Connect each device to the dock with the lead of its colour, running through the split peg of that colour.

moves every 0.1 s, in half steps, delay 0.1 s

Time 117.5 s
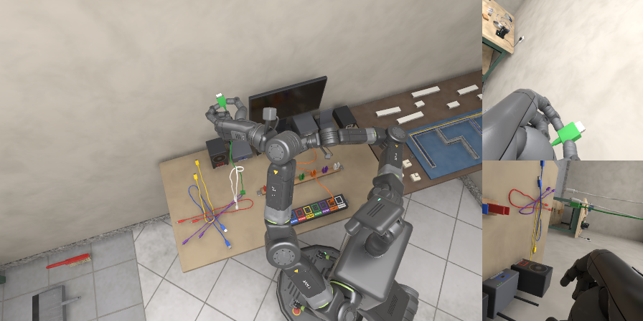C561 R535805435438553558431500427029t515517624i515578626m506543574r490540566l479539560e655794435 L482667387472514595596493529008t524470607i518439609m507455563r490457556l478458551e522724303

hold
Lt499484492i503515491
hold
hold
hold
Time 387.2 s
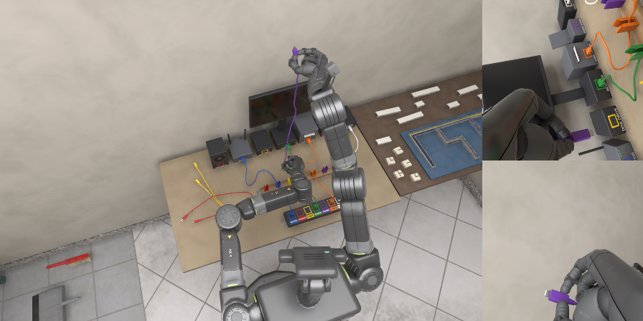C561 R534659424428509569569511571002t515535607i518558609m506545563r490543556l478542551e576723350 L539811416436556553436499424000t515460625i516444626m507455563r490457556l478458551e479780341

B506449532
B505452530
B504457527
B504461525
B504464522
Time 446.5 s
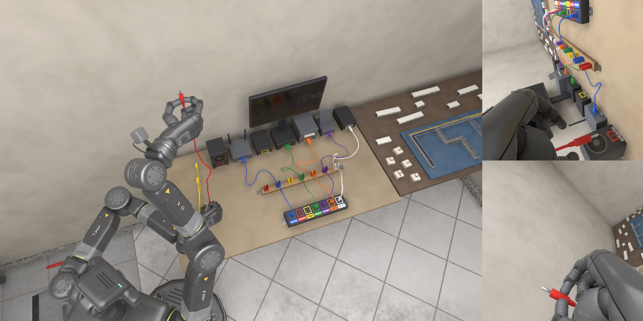C561 R459653380480508598598500520000t518536606i519555608m507545563r490543556l478542550e467719300 L458810368481550585402496481020t515477624i516429625m506456574r490460566l479461559e375779361

L497498503t501489498i501512497m500500498r500500498l500500498
Lt500499500i499500500m500501500r500501500l500501500
Li500497501m500500501r500500501l500500501
Lt499505501r500500501l500500501
hold
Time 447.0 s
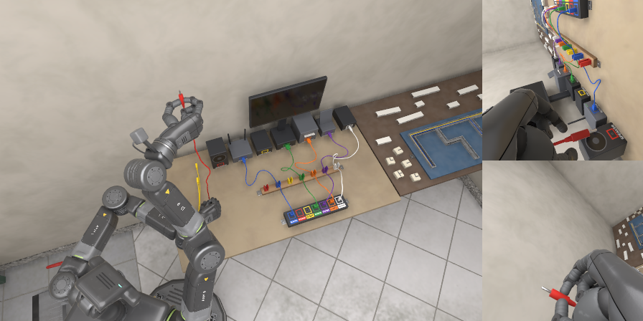C561 R459653379480508598598500520000t517536606i519555608m507545563r490543556l478542550e467719300 L457811371482550585402496481015t515475624i515432625m506457574r490460566l479461559e372780362

hold
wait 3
L500500500t500495500i499506499
hold
Lt500495500i500506500
Lt500496500i500504500
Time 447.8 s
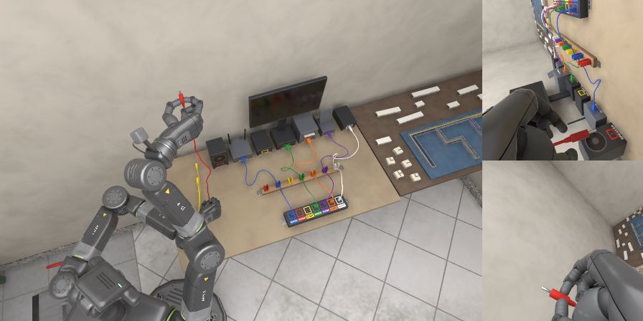C561 R459653380480508598598500520000t517536606i519555608m507545563r490543556l478542550e467719300 L457811371482550585402496481012t515473624i515435625m506456575r490460566l479461560e373780361

Lt500497500i500504500
Lt500497500i501505500
Lt500496500i501504500
Lt500496500i501504500
Lt500496500i500505500
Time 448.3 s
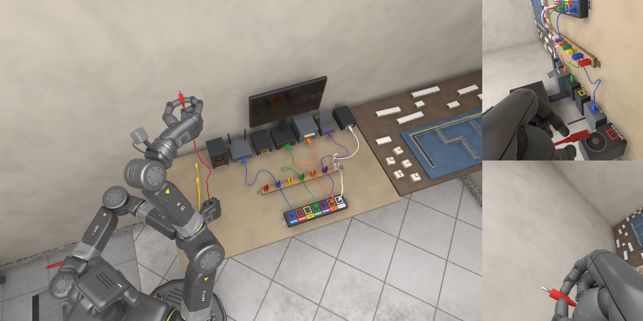C561 R459653380480508598598500520000t517536606i519555608m507545563r490543556l478542550e467719300 L457811371482550585402496481004t515468624i516441625m506456575r490460566l479461560e373780361

Lt500496500
Lt500496500i500505500
Lt500496500i501505500
Lt500497499i501504498m500500499
Lt501492497i502509496m500500497r500500498l500500498
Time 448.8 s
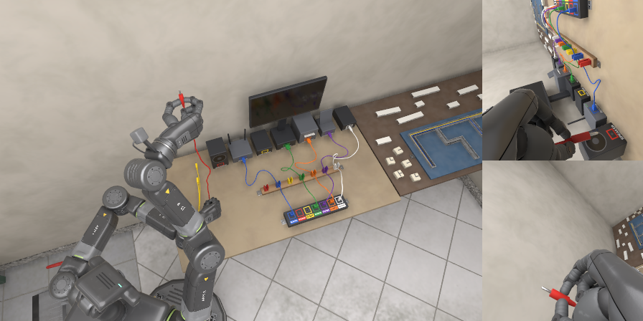C561 R459653380480508598598500520000t517536606i519555608m507545563r490543556l478542550e467719300 L457811371482550585402496481000t515464625i516446626m506456575r490460566l479461560e373780361

Lt502484495i503517494r500500497l501500497
Lt501484495m500500497r500500497
Li502516494m500500497r500500497l501499497
Lt501484495i500516493m500500497r500500497
Lt502485495i500515494m500500497r500500497l500500498
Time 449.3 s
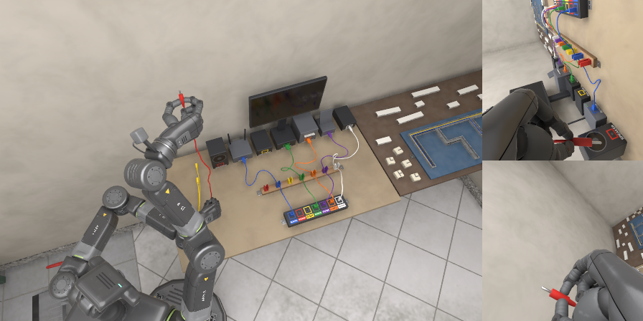C561 R459653380480508598598500520000t517536606i519555608m507545563r490543556l478542550e467719300 L457811371482550585402496481000t514463624i519449626m506456570r490460562l479460556e373780361

Lt502490497i500509497m500500497r500500497l500500498
Lt503491497i501508497m500500497l500500498
Lt502492498m500500497r500499498l500499498
Lt503491498
Lt503488497i502508497r500498499
